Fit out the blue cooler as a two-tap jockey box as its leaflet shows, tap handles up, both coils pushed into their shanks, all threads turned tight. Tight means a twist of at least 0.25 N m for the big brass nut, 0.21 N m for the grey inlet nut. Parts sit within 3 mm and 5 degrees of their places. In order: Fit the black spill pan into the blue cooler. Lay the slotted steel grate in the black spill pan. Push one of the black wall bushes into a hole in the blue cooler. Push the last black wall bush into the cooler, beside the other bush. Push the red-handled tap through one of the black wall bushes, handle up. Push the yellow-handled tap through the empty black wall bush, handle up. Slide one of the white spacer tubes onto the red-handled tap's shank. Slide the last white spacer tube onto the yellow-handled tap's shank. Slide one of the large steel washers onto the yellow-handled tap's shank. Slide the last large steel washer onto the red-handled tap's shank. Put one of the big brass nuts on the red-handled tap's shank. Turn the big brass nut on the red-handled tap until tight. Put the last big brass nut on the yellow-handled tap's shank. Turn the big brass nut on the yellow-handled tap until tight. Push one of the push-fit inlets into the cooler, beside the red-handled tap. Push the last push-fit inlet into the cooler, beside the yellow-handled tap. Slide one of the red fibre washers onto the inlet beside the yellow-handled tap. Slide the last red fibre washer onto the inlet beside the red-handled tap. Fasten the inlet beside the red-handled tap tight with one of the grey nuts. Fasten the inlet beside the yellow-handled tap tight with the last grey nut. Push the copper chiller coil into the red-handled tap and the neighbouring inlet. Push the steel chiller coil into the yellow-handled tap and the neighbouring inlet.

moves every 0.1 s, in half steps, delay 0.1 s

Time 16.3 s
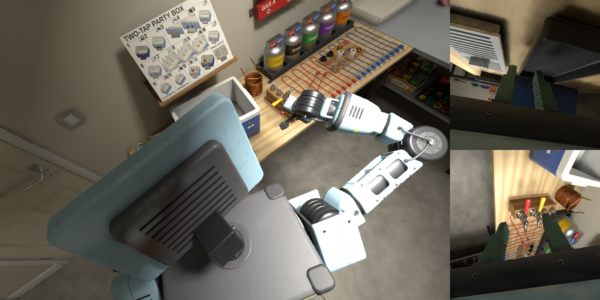C562 R540684378492587549421464550050e610649315 L380764351562564545442500581026e365719252

L517518512
L512512508
L505506504
hold
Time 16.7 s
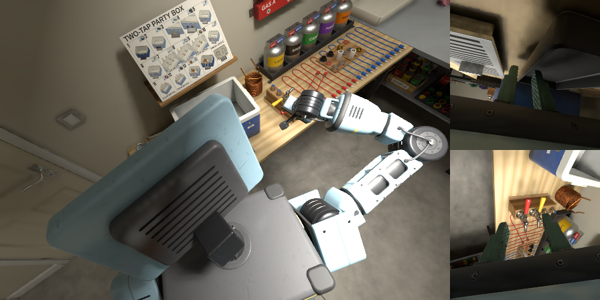C562 R540684378492587549421464550050e610649315 L383767353562564545441500581022e367720253

hold
L500500500500500500478
hold
hold
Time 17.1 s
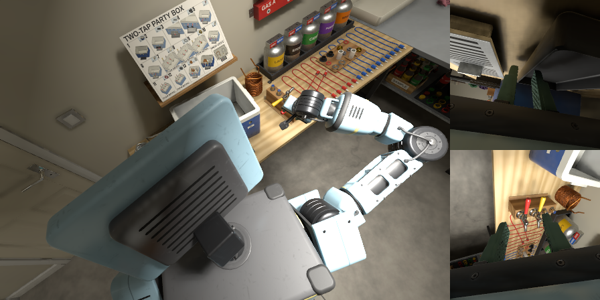C562 R539684378492587549421464550050e610649315 L383768353562564545441500581008e367720253

hold
hold
hold
L500488500e489490499
L500472500e485486495
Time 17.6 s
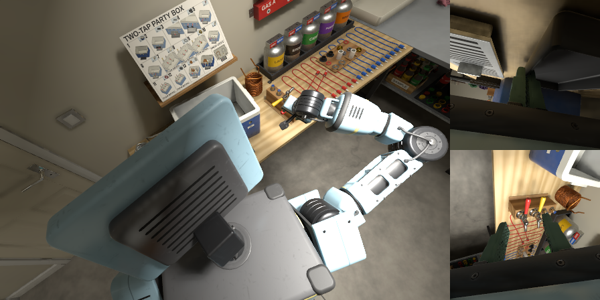C562 R539684378492587549421464550050e610649315 L384767353562564545441500581002e366720253

L501440498
L509416489500502500500
L525406465
L544412443500504500500
